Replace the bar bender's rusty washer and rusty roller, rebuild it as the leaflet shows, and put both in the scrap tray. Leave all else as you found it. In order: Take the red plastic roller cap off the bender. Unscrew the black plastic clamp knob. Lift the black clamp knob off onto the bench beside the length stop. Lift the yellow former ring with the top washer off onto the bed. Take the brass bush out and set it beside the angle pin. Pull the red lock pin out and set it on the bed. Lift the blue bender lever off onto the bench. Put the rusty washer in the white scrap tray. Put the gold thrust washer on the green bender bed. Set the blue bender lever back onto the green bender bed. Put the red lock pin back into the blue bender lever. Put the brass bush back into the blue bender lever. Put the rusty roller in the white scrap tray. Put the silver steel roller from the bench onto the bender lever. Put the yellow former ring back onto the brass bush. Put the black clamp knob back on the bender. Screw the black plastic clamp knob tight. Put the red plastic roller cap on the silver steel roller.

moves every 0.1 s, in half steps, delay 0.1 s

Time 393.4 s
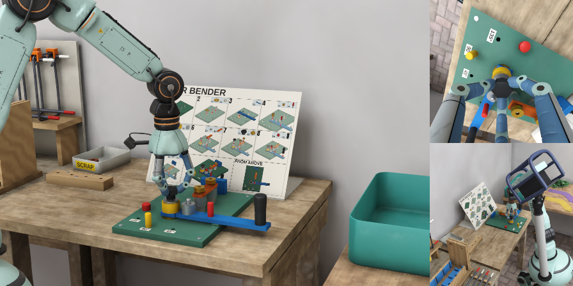C516 R470626604500600500558500582025t500481646i519509646m482512646e405511578

R506500498500604500500
R506500498500602498500
R504500498500604498500
R504500496500602498500
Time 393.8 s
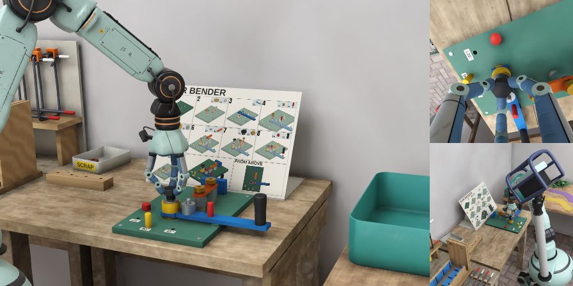C516 R471626604500600500598500518025t500480646i519508646m481511645e405511578

R504500496500604498500
R504500496500604498500
R504500496500602500500i472490484
R502500496500602500500
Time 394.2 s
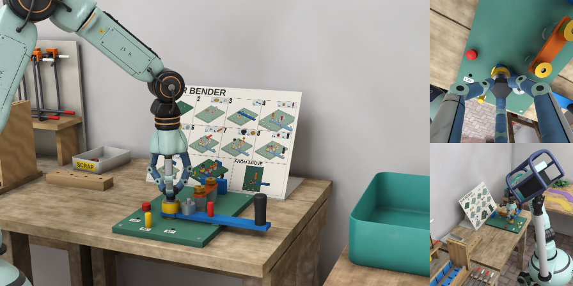C516 R471626604500600500583500444025t500479646i519508646m481510645e405511578

R502500496500602498500
R502500496498604498500
R500500496498604500500
R500500496500598500500i474488485
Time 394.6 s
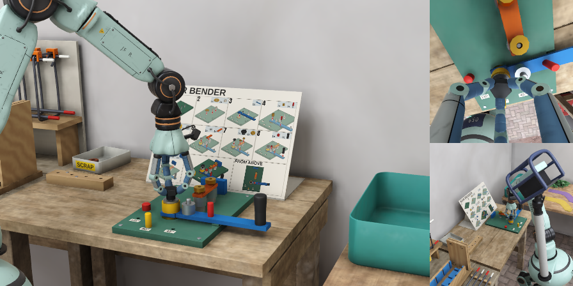C516 R471626604500600500520500402025t500479646i517509646m480509646e405511578

R500500496500586498500
R500500498500562498500
R500500498500528500500i476487485m525487486
Rt500519491i478489487m522488488
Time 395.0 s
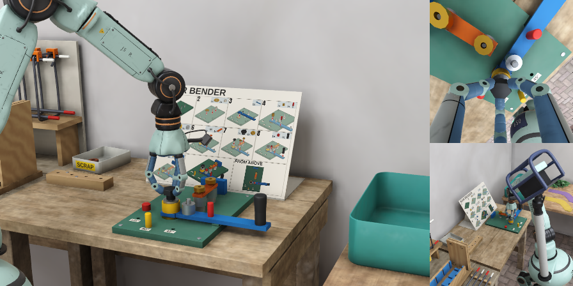C516 R471626604500600500459500409025t500480646i517510646m479509646e405511578

Rt500516493i482490490m519490491
Rt500518491i479489488m521489489
R500500498500500500500t500510496i489494495m511494495
Rt500501500i499500500m501500500
Rt500498500i502501500m498501500
Rt500496500i503502500m497502500
Rt500492500i508505500m494504500
Rt500492500i508505500m494506500
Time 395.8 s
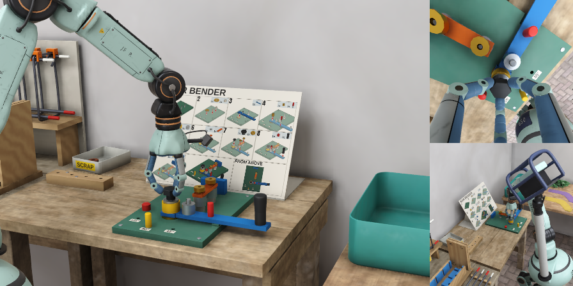C516 R471626604500600500455500410031t500477646i519510646m477510646e405511578

Ri506504500m498504500
Rt500498500
R500500500500482500500
R500500500498452500500
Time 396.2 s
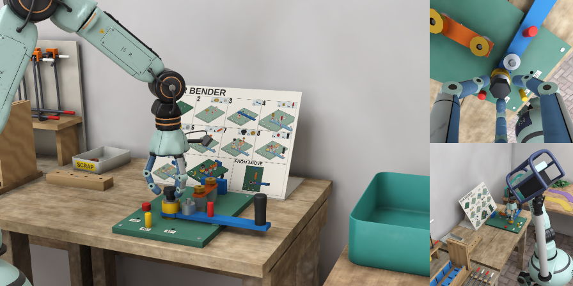C516 R471626604500600500456500410046t500469647i526515647m473515646e405511578

R500500500498426500500
R500500502500408500500
R500498500500400502500
R500498500500398502500
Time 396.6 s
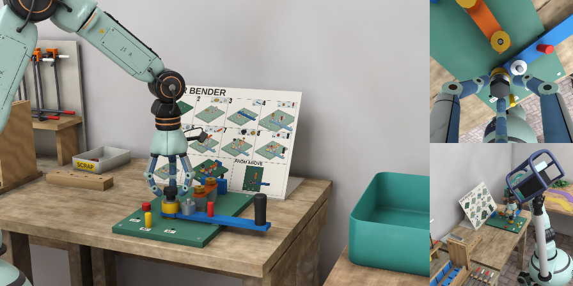C516 R471626604500600500505500400045t500469647i527515647m473515646e405511578

R500500500500398500500
R500500500500398500500
R500500500500398502500
R500502500500398502500
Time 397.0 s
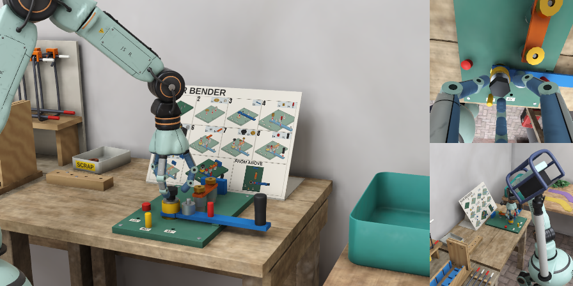C516 R471626604500600500573500432045t500469647i527515647m473515646e405511578

R500500500500396500500
R500500500500398500500
R500500500500398500500
R500500500498396500500
